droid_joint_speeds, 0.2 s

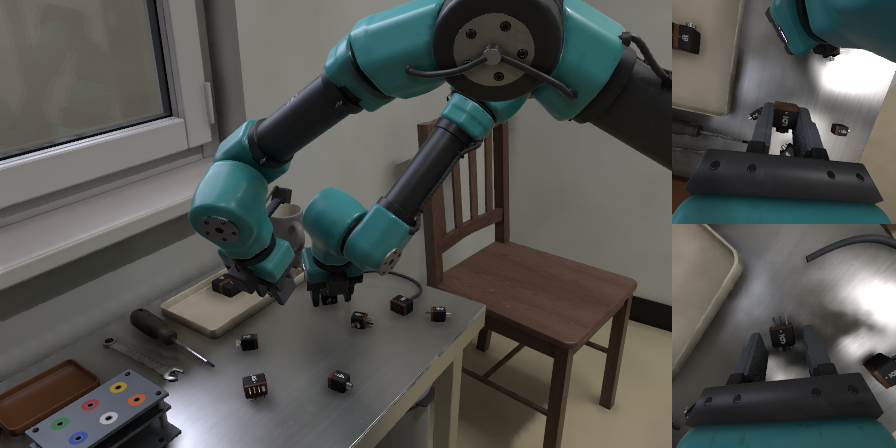R joints -34 74 76 -55 54 124, 697 142 788, 26 -33 -91, -76 -65 1, 45. L joints 7 48 77 10 55 -110, 704 296 878, 2 -48 -88, -99 10 -7, 26. Camera 267 917 1313, 43 -81 -41, -89 -46 -3

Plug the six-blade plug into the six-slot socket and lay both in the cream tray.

[0.02, 0.04, 0.00, -0.04, -0.04, 0.05, 0.94, 0.00, 0.00, 0.00, 0.00, 0.00, 0.00, 1.00]
